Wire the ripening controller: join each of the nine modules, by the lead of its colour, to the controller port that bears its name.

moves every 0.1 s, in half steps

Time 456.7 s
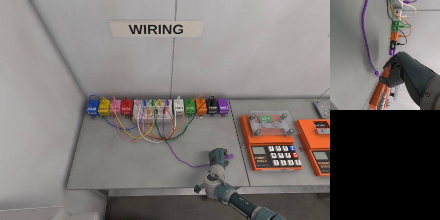C558 R575719323574563525467501594012t515528624i515567626m506543574r490540566l478539559e586635236

hold
hold
hold
R501498497
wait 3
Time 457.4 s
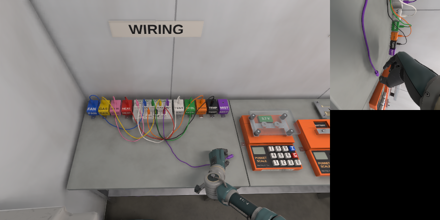C558 R576719322574563525467501594012t515528624i515567626m506543574r490540566l478539559e586635236

R516508507502496499500
R530518516502492499500
R535528518500490500500
R530532516500488500500
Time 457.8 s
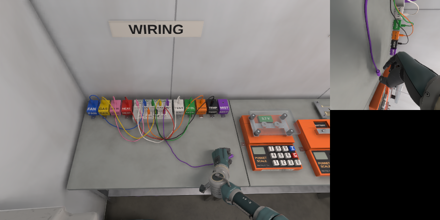C558 R581722325572563529463500593012t515528624i515567626m506543574r490540566l478539559e586635237

R522530511
R511524506
R503512501
R499506498
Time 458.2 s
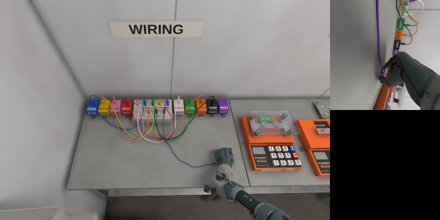C558 R584727327572562532460500591012t514528624i515566625m506543574r490540566l478539559e586636240

hold
hold
R499502498t501505500i500495500
R501500497
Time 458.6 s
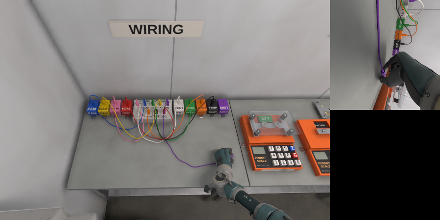C558 R584727327571562532459500591009t514530624i515565626m506543574r490540566l478539559e586636240

Rt501505500i501494500
Rt501505500i501493500
Rt501505500i501492499
Rt500505500i501491499
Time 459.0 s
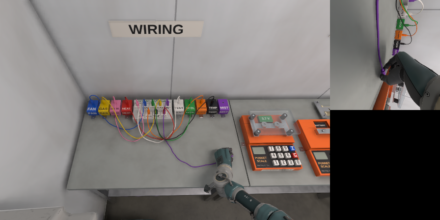C558 R584727327571562532459500591003t515534625i515562627m506543574r490540566l478539559e586636239

Rt501505498i502490497
Rt502518493i504478492m500500498r500500498l501500498
R498502496t504529486i507468484m500500497r500500497
Rt504533484i507465481r500500497l501501497
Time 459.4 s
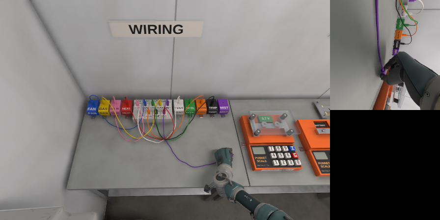C558 R584727327571562532459500591000t515536624i515560626m506544573r490540564l479539558e586636239

Rm500500497r500500497
Rt504531485m500500497r500500497l501500498
R498498496m500500497r500500497l500500498
R499478498m500500497r500500497l500500498
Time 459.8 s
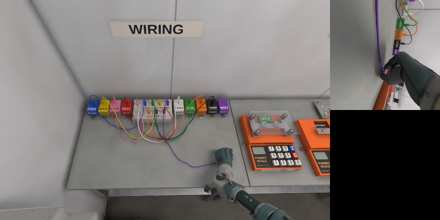C558 R584726327571563531460500591000t515536624i516559626m506544569r490540560l479540555e586635239

R500456504501502502500
R498436516506508508500t503525489i505472487m500500497r500501497l500501498
R498432527509514516500t502517494i503480492m500500497l500501498
R502438536512520523500t502514495i503482493r500501498l500501498
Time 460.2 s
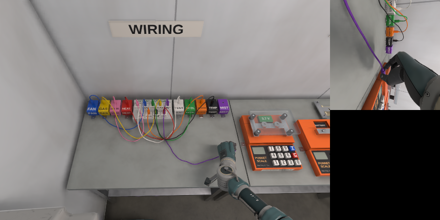C558 R585714331568567529466493594001t515536624i516559626m506544565r490541557l478541552e586634233

R501450540513522527500t502515495m500500497r500501498l500501498
R502458542514524529500m500501498
R503462544514524529500
R502464547514524529500i502483494r499502500
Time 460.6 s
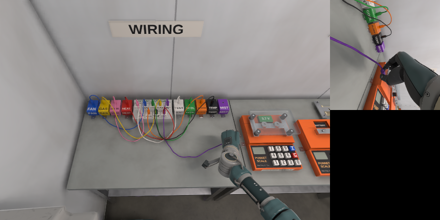C558 R585706341558578525486479597002t515535624i517559626m506545563r490542556l478542551e586634236

R502468547514524529500
R502470547514524529500
R503472549515524526500
R503476549515524526500
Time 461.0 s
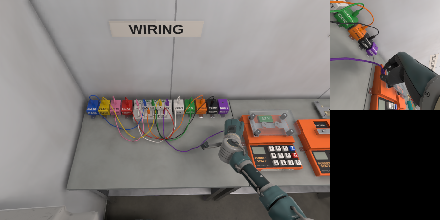C558 R586701351546586525509468594002t515535624i516559626m506545563r490543556l478542551e586634243

R503478549514524529500t503517494
R503480550514524529500
R503480550514524529500
R503482549514524529500
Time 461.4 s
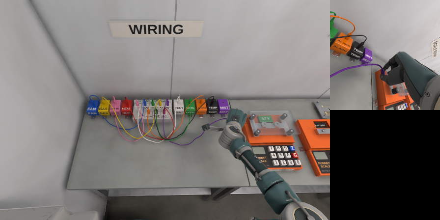C558 R586698362531591527533464587002t515535624i516559626m506545563r490543556l478542551e585634251

R503484549513524527500
R503488549515524526500
R503490549515524526500
R502492547514524529500
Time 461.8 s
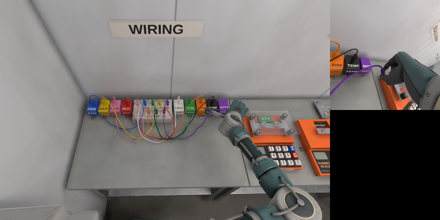C558 R587696373518593532554464576002t515535624i516559626m506545563r490543556l478542551e583635260

R501494545514524529500
R501494545514522529500
R503496544514522529500
R502500542514524529500
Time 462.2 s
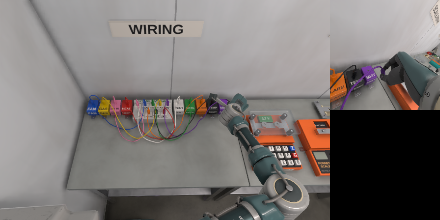C558 R588695384503592539573471561002t515535624i516559626m506545563r490543556l478542551e580636269

R501504540513524527500
R501506540515524526500
R501508539516524528500
R501514534514524529500e478510537
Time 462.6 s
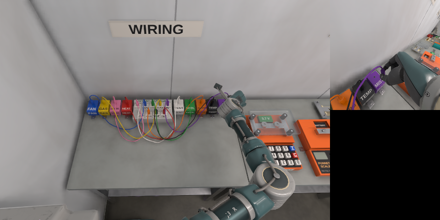C558 R588697393493587549588482545002t515535624i516559626m506545563r490543556l478542551e576639277

R502518532514524529500t504517494
R501522530513524527500
R500530526512522525500
R499532518509514518500
